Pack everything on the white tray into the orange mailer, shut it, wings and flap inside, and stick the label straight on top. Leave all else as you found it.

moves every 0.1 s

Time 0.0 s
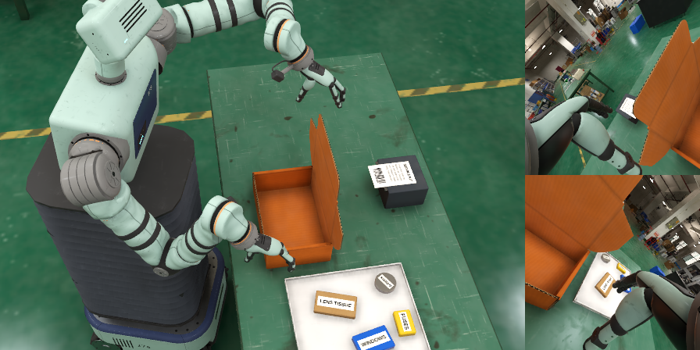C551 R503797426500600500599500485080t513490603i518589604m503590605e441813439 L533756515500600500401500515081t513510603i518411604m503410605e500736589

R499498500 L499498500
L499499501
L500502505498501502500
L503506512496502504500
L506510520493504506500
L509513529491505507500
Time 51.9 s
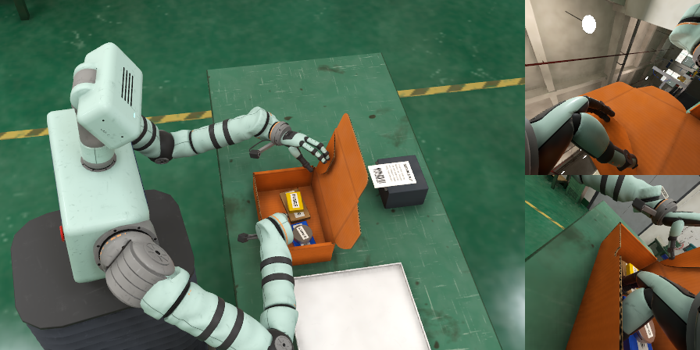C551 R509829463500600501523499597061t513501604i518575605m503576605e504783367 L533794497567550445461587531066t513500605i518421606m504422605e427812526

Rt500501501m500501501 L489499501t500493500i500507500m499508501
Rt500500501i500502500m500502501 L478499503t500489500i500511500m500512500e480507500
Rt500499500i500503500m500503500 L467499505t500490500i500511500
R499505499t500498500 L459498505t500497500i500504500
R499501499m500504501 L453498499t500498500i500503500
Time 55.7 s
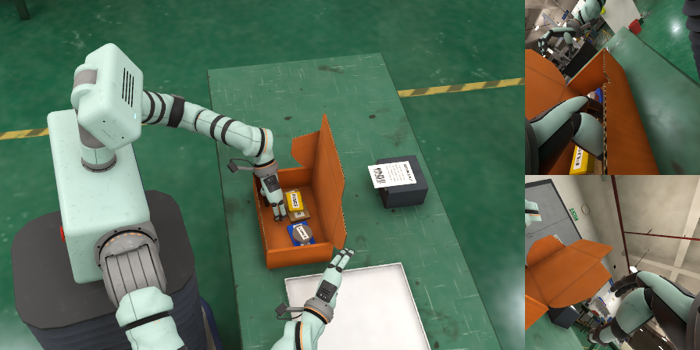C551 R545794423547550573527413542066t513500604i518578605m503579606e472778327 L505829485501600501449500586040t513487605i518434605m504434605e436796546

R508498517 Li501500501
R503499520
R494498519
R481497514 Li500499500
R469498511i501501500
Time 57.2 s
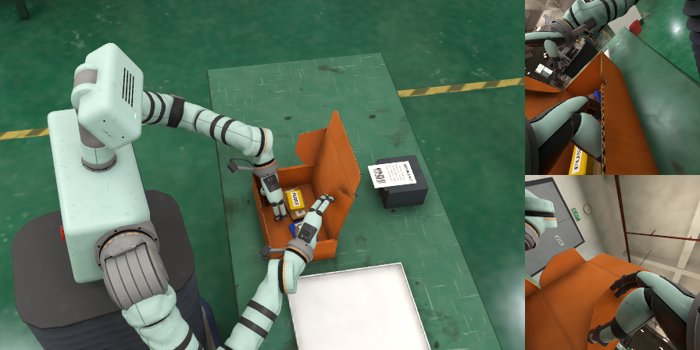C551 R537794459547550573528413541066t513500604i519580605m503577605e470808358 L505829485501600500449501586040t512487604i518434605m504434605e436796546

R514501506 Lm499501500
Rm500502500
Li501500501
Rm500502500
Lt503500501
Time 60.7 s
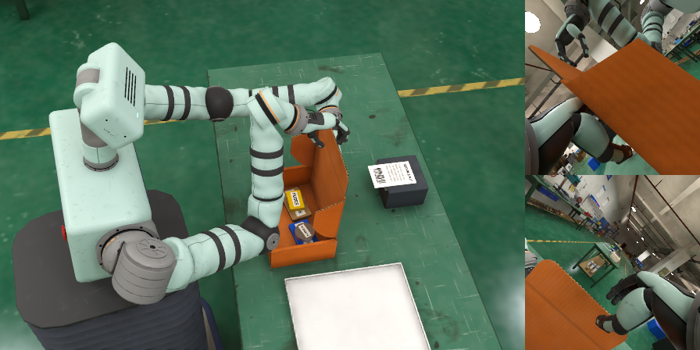C551 R537748476531595505594469515028t513519604i518559605m504559605e497777432 L543793494510576436488564576044t513489604i518432605m504432605e467775531

hold
hold
L498499499
R499498498
R499498497
R498499498500501500500
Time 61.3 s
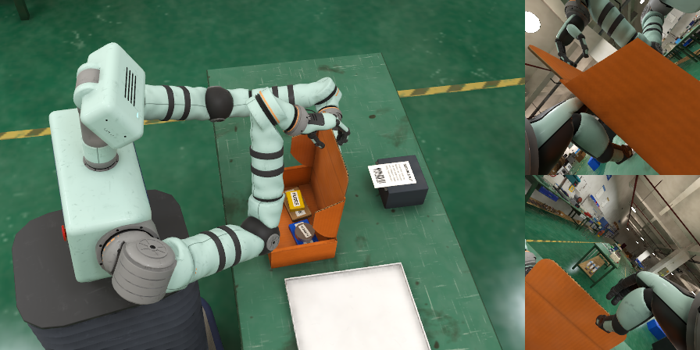C551 R537748476531595505594468515028t513519604i518559605m504559605e497777432 L543793494510577436488564576044t513489604i518432605m504432605e467775531

hold
R499498499
hold
R502502501500498500500 Lt500494500i500506500m500505500
R507508505500495500500 Lt500489500i500511500m500511500
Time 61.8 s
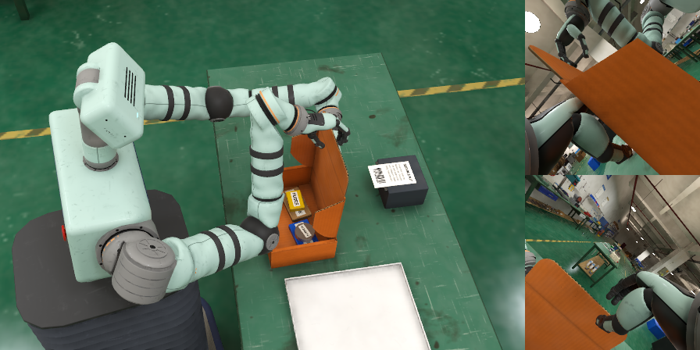C551 R537749476531595505594468515028t513519604i518559605m504559605e497777431 L543793494510577436488564576044t513489604i518432605m504432605e467775531

R509514504500495500500 Lt500494500i500506500m500506500
R508519501 Lt500492499i500505499
R505516500 Lt499500500i500502500m500502500
Lt500497500i500504500m500505500
Lt500501500i499500500m499500500
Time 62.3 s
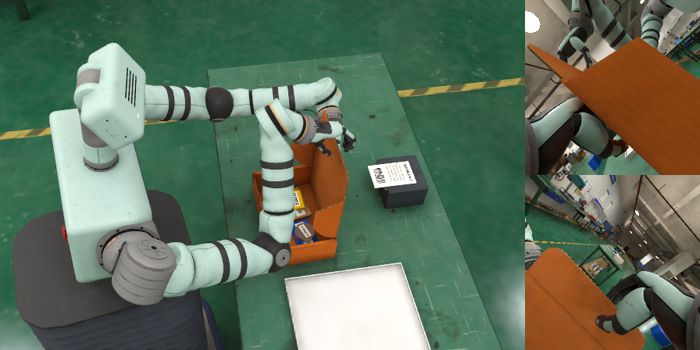C551 R542757478531595506593468519028t513519604i518559605m504559605e503778422 L544793494510577436488564576025t513480604i518443605m504442605e467775531

Lt501488497i500508498m500503499
Lt500499500i500501500m500502500
Lt500496500i500502500m500502500
Lt501490497i500507498m500505499
L498498498t500501500i500500501m500501500
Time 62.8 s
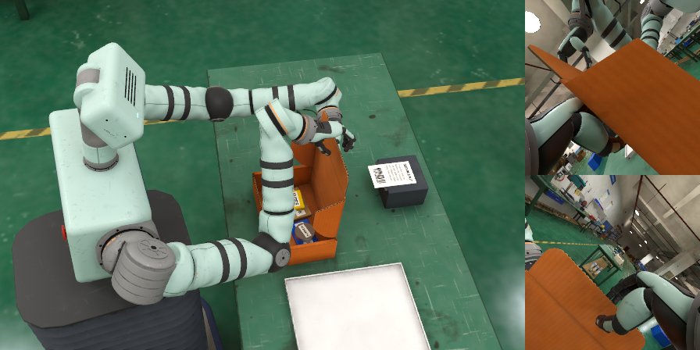C551 R541757478531595506593468519028t513519604i518559605m504559605e503778422 L543793494510577436488564576013t513472603i518448604m504445605e467775531

Lt499505501i500497501m500499500
Lm500498501
L498498499t500504501
hold
Rt500502500i500497500m500497500 Lt500498500i500503500m500502500
Rt500504500i500495500m500495500 Lt500495500i500505500m500505500
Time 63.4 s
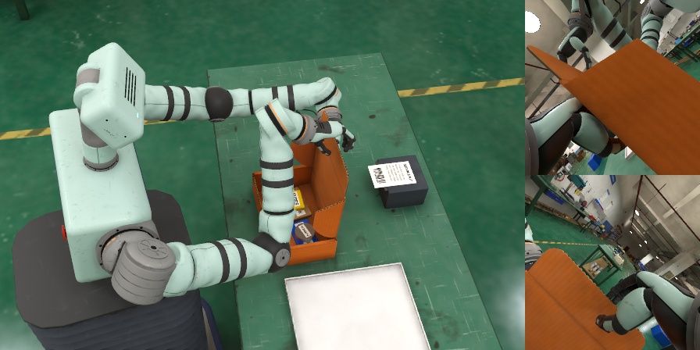C551 R541757478531595506593468519026t513520604i518558605m504558605e503778422 L543793494510577436488564576018t513476604i518446605m504446605e467775532

Rt500504500i500495500m500495500 Li500505500m500505500
Rt500504500i500495500m500495500 Li500505500m500505500
Rt500504500i500495500m500495500 Lt500497500i500505500m500505500
Ri500495500m500495500 Lt500497500i500505500m500505500
Rt500503500i500495500m500495500 Lt500497500i500506500m500505500
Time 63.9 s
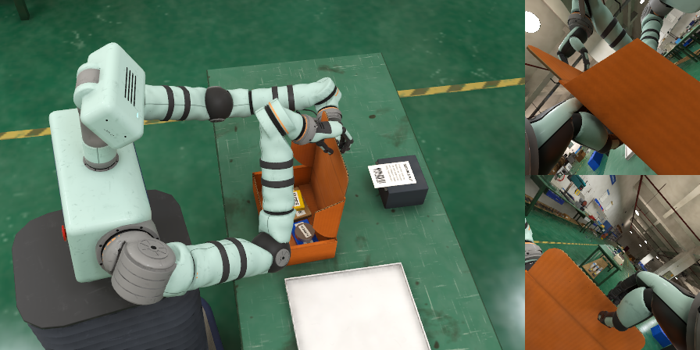C551 R541757478531595506593468519013t513525604i518551605m504551605e503778422 L543793494510577436488564576005t513471604i518453606m504453605e467775532

Rt500504500i500495500m500495500 Lt500497501i500505500m500505500
Ri500495500m500495500 Lt500496501m500504500
Rt499504500i500494500m500495500 Lt500496500
Rt499504500m500495500 Li500502499
Rt500504500 Lt501490496i499507497m500503498
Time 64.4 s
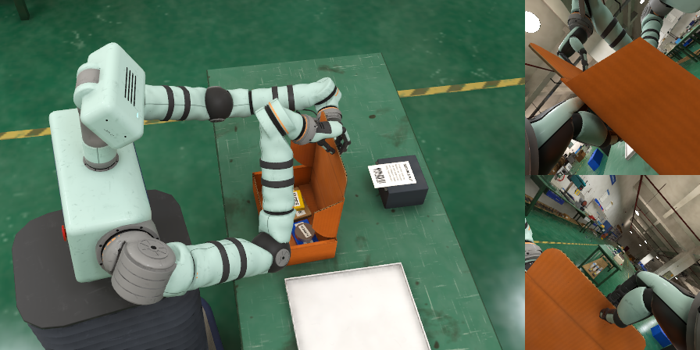C551 R541757478531595506593468519001t513529605i518544606m504543606e503778422 L543793494510577436488564576000t513467605i518458605m504458605e467775532

Rt501505499i500495498m500498499 Lt502481492i499513495m500506497
Rt502516494i499488495m500496497 Lt501488496i499508497m500504498
R499499499t503525488i498482491m500492495 Lt501497499i501503499m500501500
Rt503528485i497482490m501491494 Lt501498499i503503499m500499500
Rt503527486i497481490m501490495 Lt501498499
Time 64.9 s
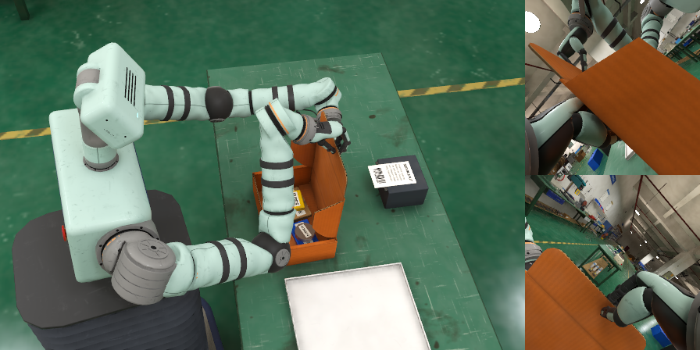C551 R541757478531595506593469519000t513532604i518542605m506542605e503778422 L543793494510577436488564576000t512465604i518458605m503459605e467775532

R499498499500500500500 Lm500501500
Li500502499m500501500
Rm497490494
R497498499
R489499497501500495500 L497498499
R481500496502500490500 L496498499
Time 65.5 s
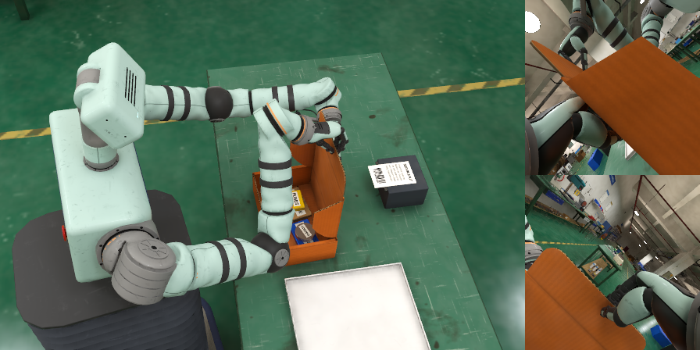C551 R541757478531595506593468519000t513532604i518541605m506542605e502780422 L543793494510577436488564576000t512465604i518458605m503459605e467776532

R476502495503500486500 L495498499500499500500
R474505494504500483500 L494498500
R476508495504500481500e506508472 L494498500
R480510496504500481500e509503471 L495499500500499500500i500503499
R483513496503500482500e508501473 L496499500
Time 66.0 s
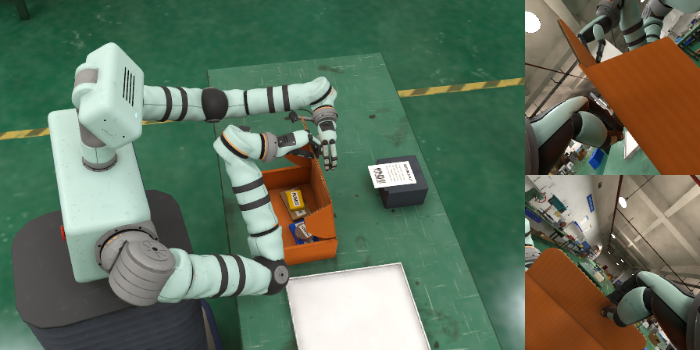C551 R528759475562577513576437515000t513532604i518542605m506542605e503785411 L540793494511577437487564576000t512465604i518458605m503459605e464778534

R485516497503500482500t504526487e508499475 L496499500
R488519498503500482500e508497476 L496500500500499500500i499503499
R491521498503500483500 L496500500
R494520499503500483500 L497499501
R494519499504500482500 L496499501
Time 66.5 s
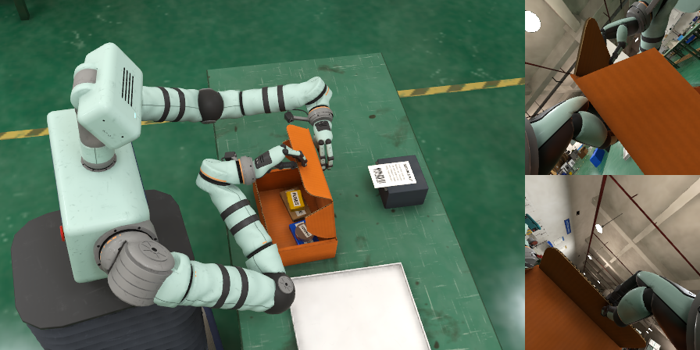C551 R521765474583553517552415510000t513533603i518542605m506542605e506785400 L538793494512577437486564575000t512466604i518458605m503459605e461781535

R493519499504499482500m498491496 L495498500500499500500
R493519498503500482500e503498493 L494498500
R494519499503500482500 L494498500
R495519499503500482500 L495499500500499500500
R497517499503500485500t504528485m500491495 L497498500
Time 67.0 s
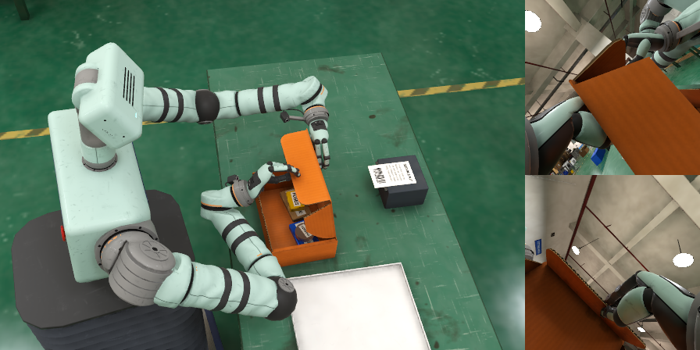C551 R518774473597516520515401503000t513531604i518541605m504542605e506785397 L536793495513577437485564575000t512466604i518458605m503459605e458784537

R498513499502500489500e494509497 L497498500
R499508499t503528486
hold
hold
hold
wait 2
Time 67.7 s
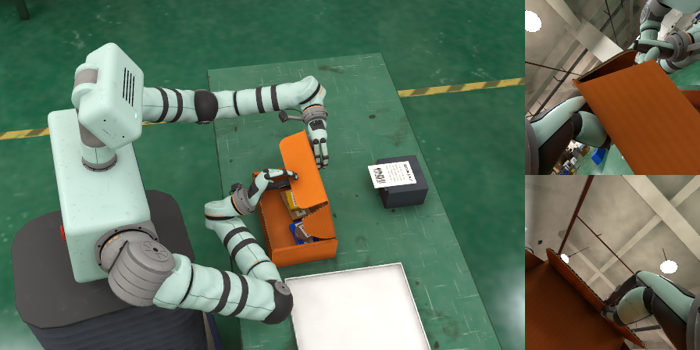C551 R517777473598505520505400500000t513531604i518541605m507543605e504788397 L535793495513577437485564575000t512466604i518458605m503459605e457784538

L500499500
R501501500499500501500
L500499500
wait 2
R499504500499499502500t502522491i498486494m497492496 L498499500
R498506500499499503500t500508498i499495499m499497499 L497499500500499500500
R497506500499500504500t500499500i499500500m501500500 L497499500
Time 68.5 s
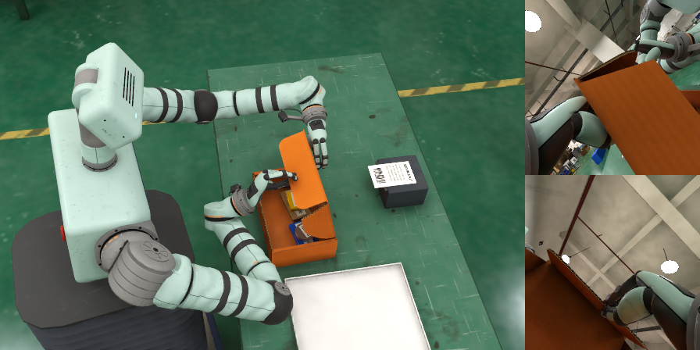C551 R516778473598506521505400501000t513530605i518542606m505544606e504788396 L535793495514577437484564575000t512466604i518458605m503459605e457784538

R497506500499499504500t500499500i500503501m502501500 L497499500
R496508500499499504500t500499499i500502500m501501499 L496499500
R494510499499500504500t501499499i500501499m501501499 L495499499
R493510499499500504500t500495499i500507499m500505499 L494499499
R492510499499500504500t500489500i500513499m498511499 L494500499
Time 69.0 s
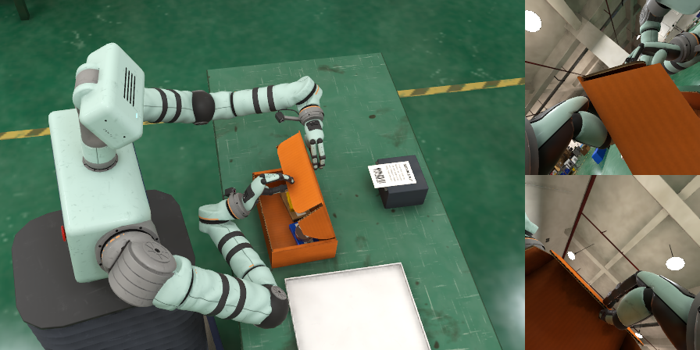C551 R514783472597512521512401502010t513527604i518549606m509551607e501792396 L533793495514577438484564575000t512466604i518458605m503459605e455786539

R492511499499500505500t500489500i500515497m495514498 L494500498
R492511498499500506500t500494500i499513496m495510497 L493500497
R491511497498500506500i499509497m496506498 L491501497
R490511497498500506500m496501499 L490502497
R490512497499500508500i500497502m497498500 L489501495500500500500
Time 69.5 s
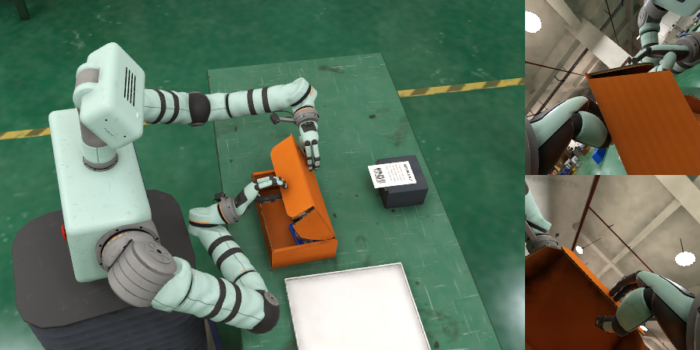C551 R510789472595522521521402505036t513518604i517566602m503567604e497797395 L530794495514577437484564575000t512466604i517458605m503459605e451789540

R491513497498500510500i501494503m498496500e492508499 L488501492
R491513497498500511500m499494500 L488501490
R491514497498500512500i500495501m502495501 L488502491
R491513498497500513500 L489504493i500501500
R492513498497500514500i500497500m503498501 L490506495
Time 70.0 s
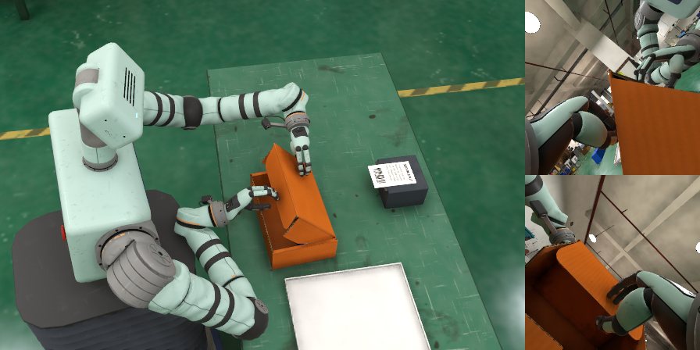C551 R503798470588543520542410509031t513518604i517561605m502561605e490803394 L524796491514577437484564575000t512466604i517458605m503459605e446793541

R493512498497500514500 L491507497t502492497i500505498m501502499
R494512498497500514500 L492507497t503482492i499512494m501505497
R495511498497500514500e492505499 L493507497t505473486i498519490m501509495
R495510499497500513500 L493507498
R495508499498500509500m500501501 L494508499t505479489i498518491m501508495
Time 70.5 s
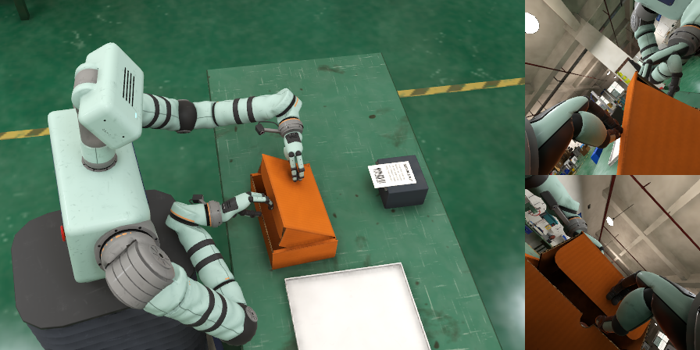C551 R499805469574565517564424514028t513518604i518559605m504558604e484807392 L520800490514577437484564575000t511461602i517459605m502460605e442796540

R495509498498500506500i500501500m500503501 L495508498t504486493i499514493m502506497
R495507499499500505500i500501500m500505501 L494509498t504491496i499511495m502504498
R494504499i500501500m499506501 L492509496t503496499i499507497m501502499
R493498498500500502500i500501500m499507502 L489509493t503498500i501506498m500502499
R493492497m500509502 L486510490
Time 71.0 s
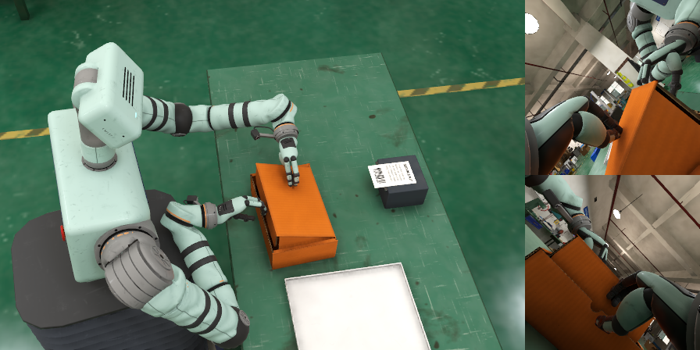C551 R495809469569571516569430515027t513518604i518560605m503556604e480810392 L517804489514576437484565575000t510461602i517459605m503458606e439799540

R493487497 L485511488i500506498
R494484498 L485511489
R495483498m500501500 L488509492t502499500i499502499m500501499
R496485499m500497499 L490508494t502498500i499503499m500502499
R498487499 L492508496t502497499
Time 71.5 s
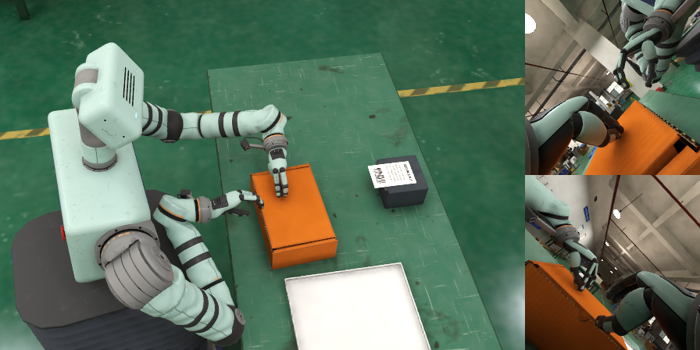C551 R492802468568571516570430515032t513518604i518560605m503564606e478811394 L510809485514577437484564575000t511462603i518459605m503458605e432804538

R499488499 L495507497i499504499
R499492499m500499500 L497504498t503496498m501503498
Lt503494498i499510496m501506498
Lt503499500i499507497m501505498
hold
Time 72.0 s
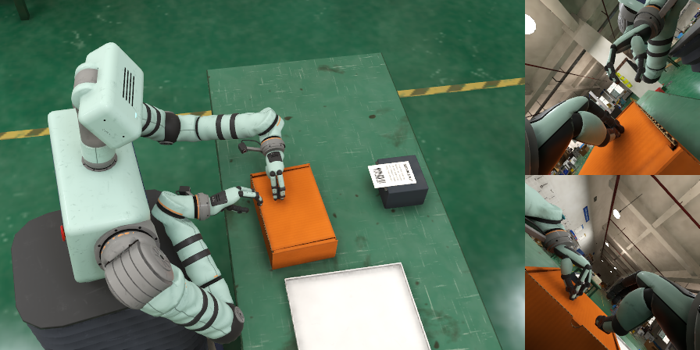C551 R492799468568571516570430515030t513518604i518560605m504561605e477811395 L509811484514576437484565575000t511460602i519461605m503458606e431805538

R501498500499500500500 L499501499m500504498
R506497500496498501500 L499495499t502505501i500498500m500498499
R511496500493495503500 L500486499500499501500t502516502i501486502m500488500
R517493502490493505500 L502473501500496502500t503519502i501478502m500479502
R520491503488491506500 L503466504501493503500t502519502i501480501m501486500
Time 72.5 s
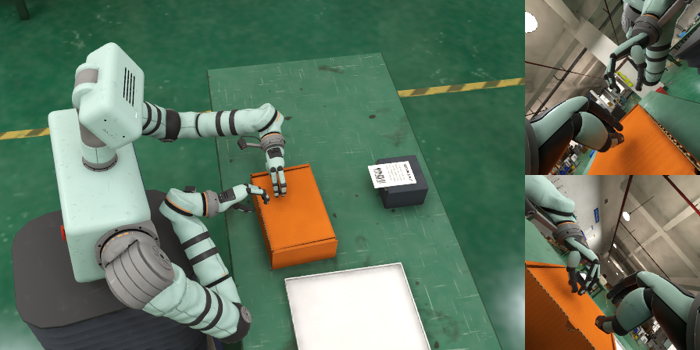C551 R497797468564576512571435527030t513518604i518560605m504561605e482808395 L509805484515577438481564574011t512472604i519451606m503447606e431803540

R519488503488489507500 L507471510501489504500t501512500i499487499m501490499
R519485503489489508500 L512479516501486504500
R519484504489489508500 L515485519501485504500
R518483503490488508500 L517490521501484504500t500501500
R517482500491488508500 L518493520502484503500i500499500
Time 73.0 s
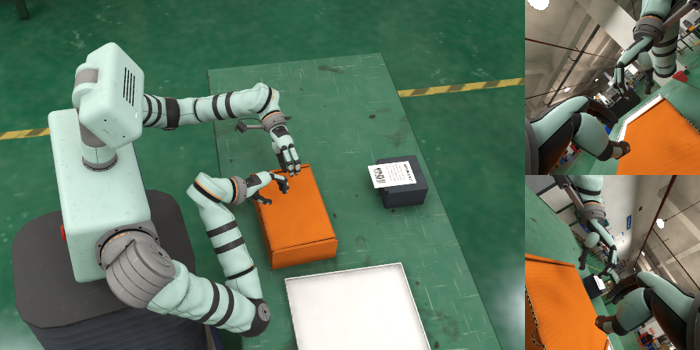C551 R508791470550586506570455555030t513518604i518560605m504561605e493800395 L517795494524580445457560568034t513484604i518438605m504437605e431799546

R516481497491488508500e520481496 L518495518503484502500
R515482492492487509500 L519497517503484502500
R515484488493486509500 L521498515502484501500
R514486485493486508500 L522500512502483501500
R513488483494486508500 L523502509503483501500
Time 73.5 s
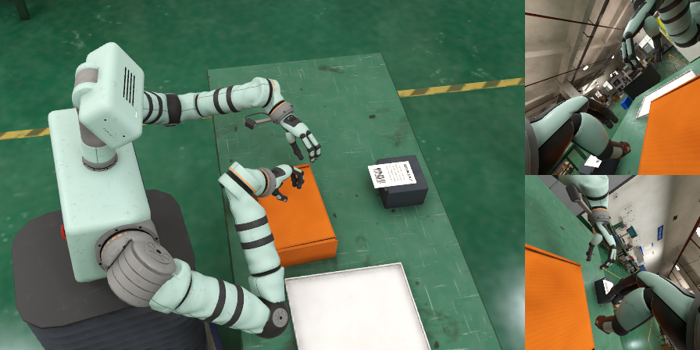C551 R516782466534594503559476577030t513518604i518560605m504561605e503790389 L529794503535583457436555553034t513484605i518437605m504437605e433797547

R513492481495486509500 L524505505503483500500
R513495481495486509500 L524506501503483499500
R513499482495485508500 L523506498503484499500
R514503483496484507500e498500484 L523506495503484499500e512511474
R514508486497484507500e495504489 L523506493503483498500
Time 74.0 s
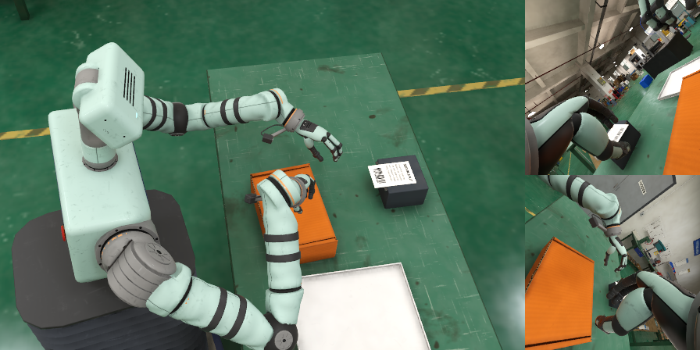C551 R524781456519598501536492593030t513518604i518560605m504561605e505785376 L543798505546585474422553533034t513484605i518437605m504437605e439800539

R514511489497485507500e496504493 L522505492502483498500
R513513491497484506500e496504497 L522503492502483497500
R512515493498484505500 L522502492502483497500e514505468
R510515495498484505500 L521501492502483497500e515500473
R509516495498483505500 L521500493502483497500e515498474
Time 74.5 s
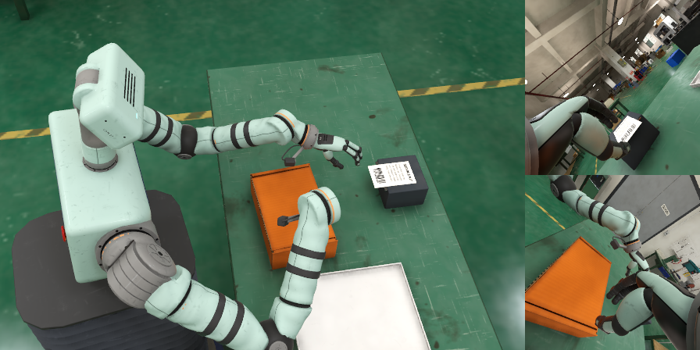C551 R531790452506600500506499600030t513518604i518560605m504561605e504787374 L556800502555583492418556509034t513484605i518437605m504437605e446803522

R509516494499483504500 L521500495501484496500e516496474
R507515494499484503500 L520502496501484496500e515495476
R505512495499486502500 L517505497501487497500e513494482
R503508496500490502500 L512506498501490497500e509495489
R500503498500495501500 L505503499
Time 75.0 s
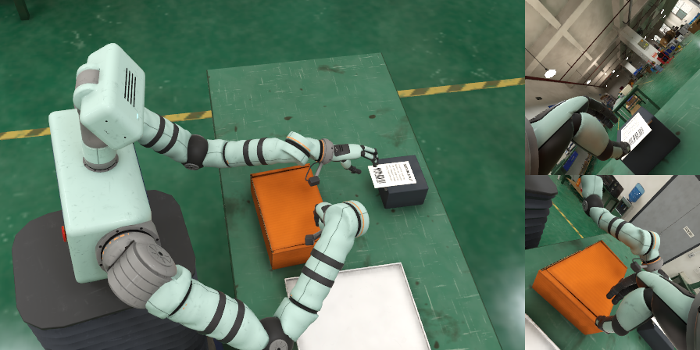C551 R535798449500600500478500598030t513518604i518560605m504561605e504787376 L567802501560579508421561489034t513484605i518437605m504437605e452801512

R499500500 L500500500
hold
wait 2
L499499500
R499498501
L498499501
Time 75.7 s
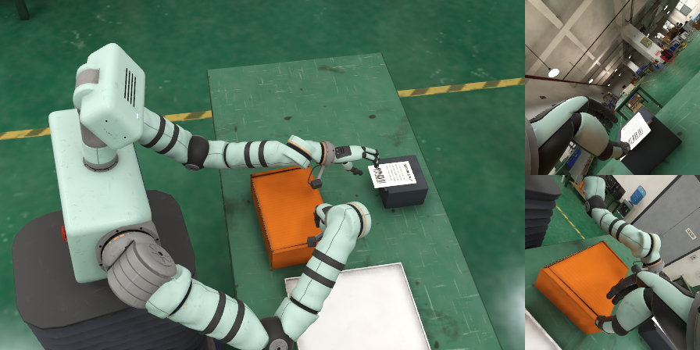C551 R535798449499600500477500597030t513518604i518560605m504561605e504787376 L567803501560579509422561488034t513484605i518437605m504437605e453801512

hold
hold
hold
L508509501e507493506
L516519502e513486510
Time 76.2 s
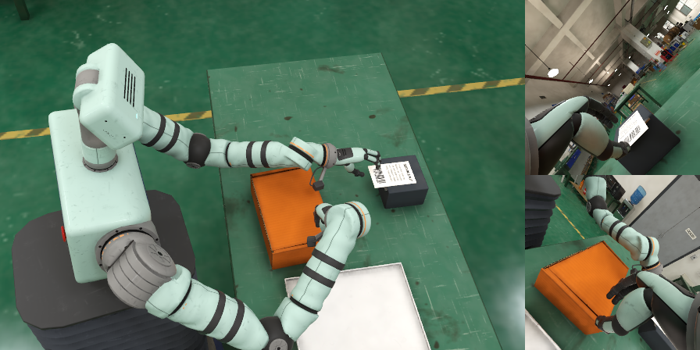C551 R535798449500600500477500597030t513518604i518560605m504561605e504787376 L570806501560579510422561488034t513484605i518437605m504437605e454800513

R499499501 L516519503e513485508
L511514503500500499500e511489502
L505507501
hold
hold
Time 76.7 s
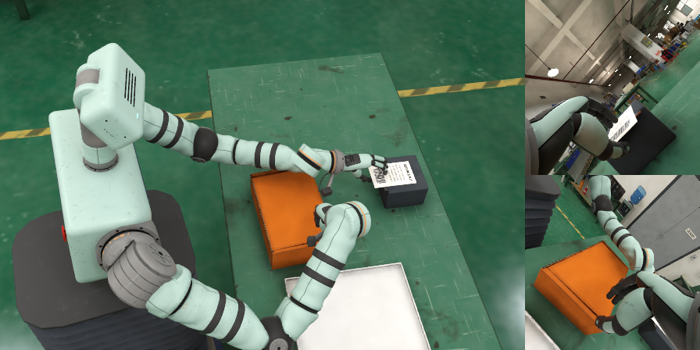C551 R535798449500600500477500597030t513518604i518560605m504561605e504787376 L575812502561579510422562488034t513484605i518437605m504437605e458796515

hold
L499499501t500497500i500503500m500503500
Lt500494500i500505500m500505500
L499498501i500505500
Lt500495500i500505500m500505500
Lt500496500i500505500m499505500
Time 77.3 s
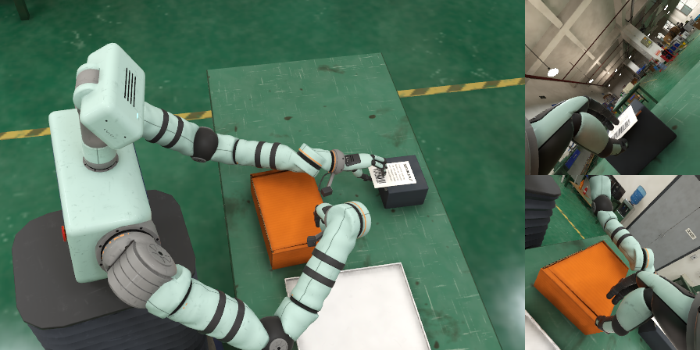C551 R535798449499600500477500597030t513518604i518560605m504561605e504787376 L575812503561579510422562488024t513479605i518442605m504442605e458796515

L499498501499500501500t500496500i500505500m499505500
L499497501t500496500i500505500m500505500
Lt500495500i500505500m500505500
L499496500t500495500i500505500m500505500
L499496500t500495500i500505500m500505500
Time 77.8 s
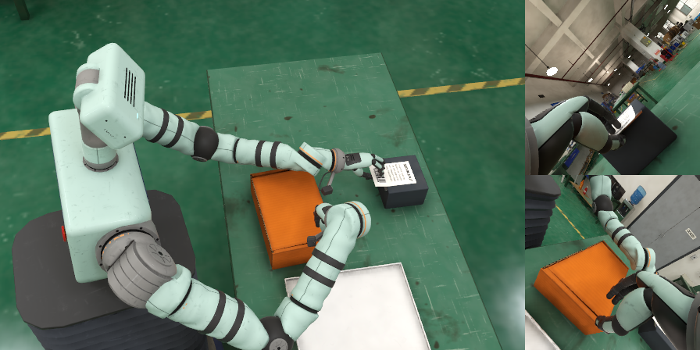C551 R535798449499600500477500597030t513518604i518560605m504561605e504787376 L575812503560579509422561488009t513472605i518450605m503450605e458795515

L499496500t500495500i500506500m500505500
L500496501t499495500i500506500m500506500
L500496501t500495498i499504498m500502498
Lt501484494i499510495m501505497
L499497501t503475488i498516491m501508495
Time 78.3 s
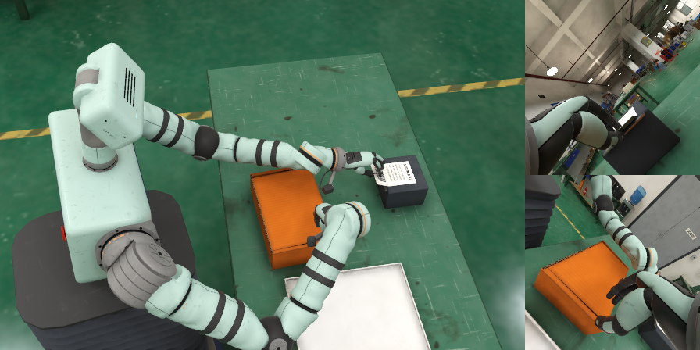C551 R535798449500600500477500597030t513518604i518560605m504561605e504787376 L575810503560579509422561488000t513466604i518455605m503454605e459795515

L499494500t503476487i499518490m501509495
L501485500t503477487i497519490m500511494
L502475500t503478488m500510495
L501467501e509488507
L500460501e511483515
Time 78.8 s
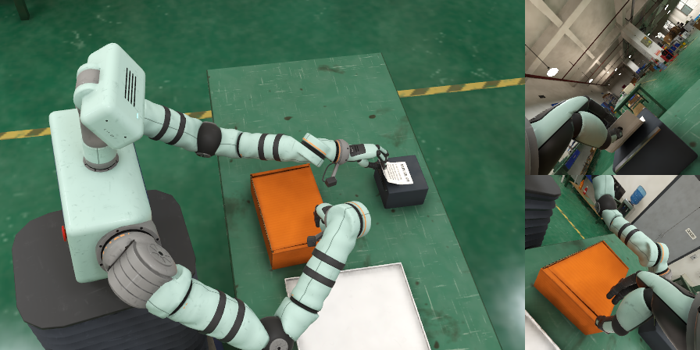C551 R535798449500600500477500597030t513518604i518560605m504561605e504788376 L577801503560579509422561488000t513462602i519456605m504455605e461792517

L498457500t503480489e511478520
L494456499500500501500e509480516
L481462495500502506500
L468472490500504511500
L459482486500503511500
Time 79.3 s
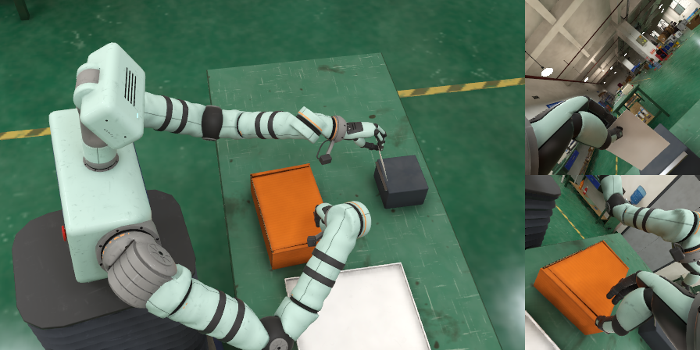C551 R535798449499600500477500597030t513518604i518560605m504561605e503787376 L569781501554584508417554490000t513462602i519456605m504455605e463785524

L454490483500502509500
L452493481501500507500e491513498
L453494478501498504500e492510499
L454496475500497501500e490512497
L454500474500496497500e488514496
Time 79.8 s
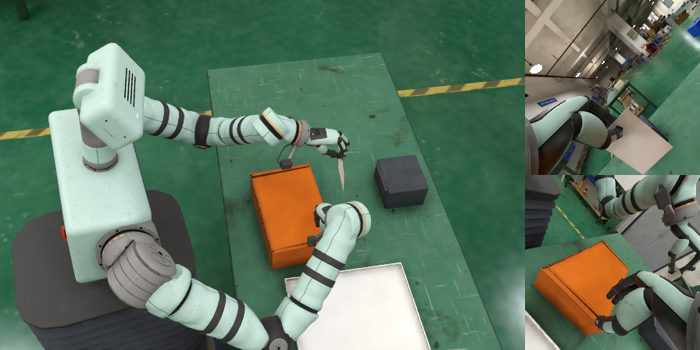C551 R535798449499600500477500597030t513518604i518560605m504561605e504787376 L546777490546588508412547490000t513462602i519456605m504455605e458793523

L454506475501494493500e485516499
L455510477500493491500e481519496
L462511483500494491500e479519494
L472509489500496492500t503481490i497519490m500511494e482515497
L484505494499498495500
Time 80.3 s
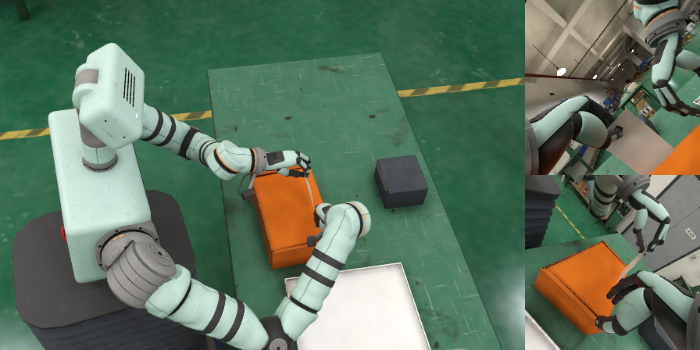C551 R535798449500600500477500597030t513518604i518560605m504561605e504787376 L524781479558580514421559482000t513462602i519456605m504455605e447802521

hold
L499499500
hold
L498499500
L497501499501501500500
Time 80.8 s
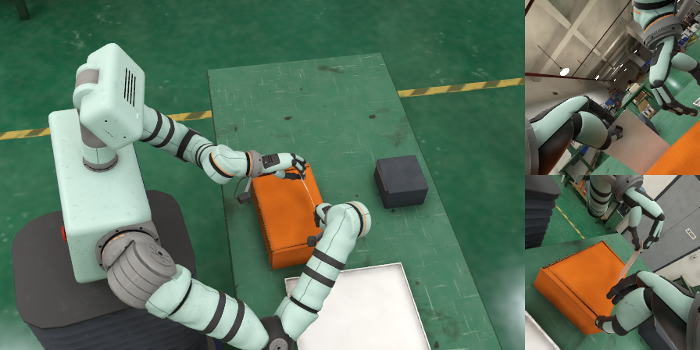C551 R535798449499600500477500597030t513518604i518560605m504561605e504787376 L521782478560579514423561481000t513463602i518456605m501457604e446803521

L495503499
L494504499501502500500
R499498501 L495506499501502501500
R498499506 L497509500
R496499512500499499500 L497513500
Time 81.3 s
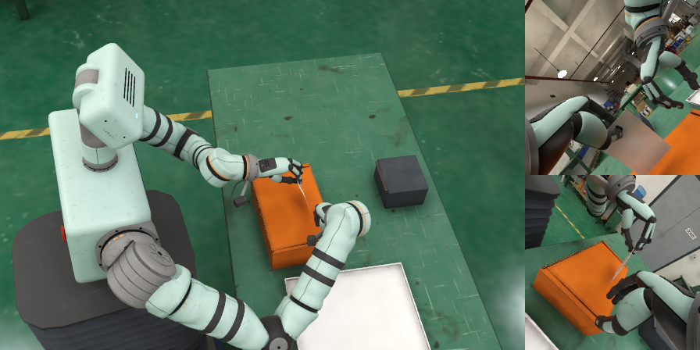C551 R535798450499600500477500597030t513518604i518560605m504561605e504787377 L520786477559579514422561484000t513463602i518456605m501457604e444804523

R495499518 L492516499
R494500522 L487518498
R494500523 L485519497t503478489i498520489e487505508
R494499522 L485519497m503508495
R495500518 L488517498
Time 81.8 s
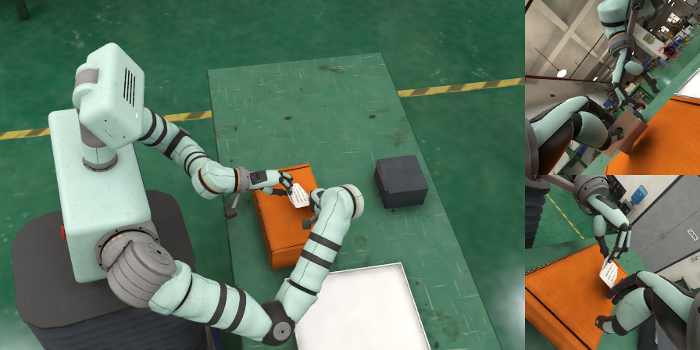C551 R532799461500600500476500597030t513518604i518560605m504561605e505787386 L514797476560579514423561484000t514465603i517457605m503458604e437807526

R496501516 L492513498t502478489i499518490m501507496
R494504520e497504519 L496508498m499506497
R492508526e495506524 L498504500
R492513531e494506527 L498503500
R492517531e492507526 L498503500
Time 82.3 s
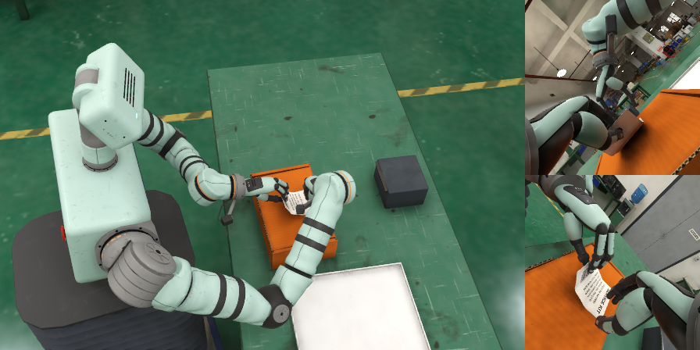C551 R530803472500600500476500597030t513518604i518560605m504561605e503789397 L512802475559579514422561484000t514464603i517457605m504458604e434809527

R494518520 L498503500
R497516507 L498503500
R498509500
L499500500
Rt500504500i500497500m500499500
